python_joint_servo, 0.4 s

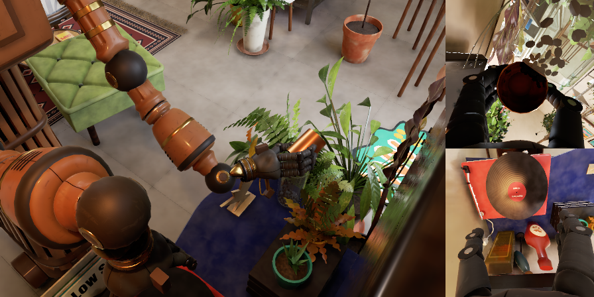R joints 51 -15 62 -10 -114 -83, 681 -99 379, 0 0 -100, 0 100 0, 126, tips 0 -75 145, 23 74 147, 0 74 147, -23 74 147. L joints 29 -1 33 -107 -64 57, 679 430 212, 52 86 2, -77 47 -42, 55, tips 0 39 145, 23 -23 147, 0 -34 146, -23 -32 146. Torso joints 638. Camera 899 -189 956, -40 51 -76, 79 62 0
right.servo_j([0.892, -0.255, 1.087, -0.174, -1.990, -1.441])
right.gripper.move(0.126)
right.move_thumb(0.000, -0.075, 0.145)
right.move_index(0.023, 0.074, 0.147)
right.move_middle(0.000, 0.074, 0.147)
right.move_ring(-0.023, 0.074, 0.147)
left.servo_j([0.508, -0.009, 0.571, -1.869, -1.115, 1.000])
left.gripper.move(0.055)
left.move_thumb(0.000, 0.039, 0.145)
left.move_index(0.023, -0.023, 0.147)
left.move_middle(0.000, -0.034, 0.146)
left.move_ring(-0.023, -0.032, 0.146)
torso.move(0.638)

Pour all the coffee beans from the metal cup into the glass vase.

left.servo_j([0.538, -0.011, 0.497, -1.917, -1.147, 1.051])
left.gripper.move(0.041)
left.move_thumb(0.000, 0.030, 0.143)
left.move_index(0.023, -0.019, 0.145)
left.move_middle(0.000, -0.028, 0.145)
left.move_ring(-0.023, -0.027, 0.145)
